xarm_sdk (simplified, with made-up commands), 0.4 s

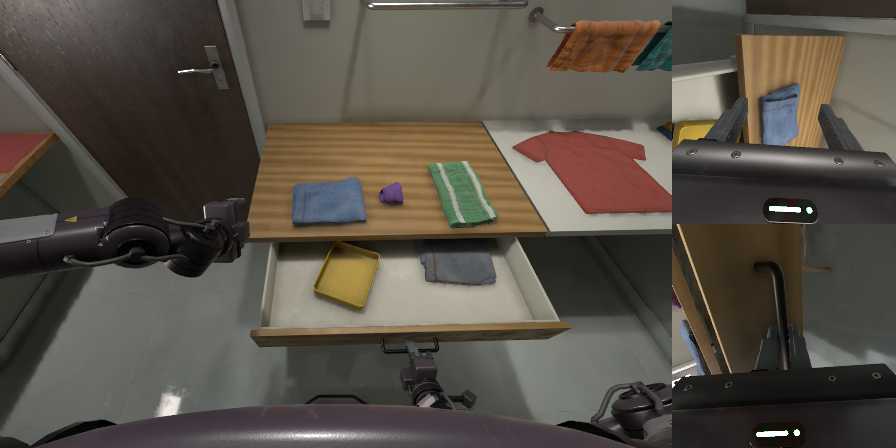R 316 -192 689, 83 2 -56, -56 -2 -83, 10. L 514 215 967, 76 0 -65, 65 0 76, 80. Base. Head 0 52. Camera 133 1 1451, 61 0 -79, 0 -100 0
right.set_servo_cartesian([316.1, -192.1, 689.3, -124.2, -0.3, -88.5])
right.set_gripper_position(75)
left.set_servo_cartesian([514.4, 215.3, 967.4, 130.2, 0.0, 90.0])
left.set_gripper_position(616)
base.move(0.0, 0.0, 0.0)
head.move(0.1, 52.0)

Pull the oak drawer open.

right.set_servo_cartesian([268.3, -192.6, 688.1, -125.2, -0.1, -88.4])
right.set_gripper_position(3)
left.set_servo_cartesian([513.3, 215.4, 967.8, 130.1, 0.0, 90.0])
head.move(0.1, 51.9)
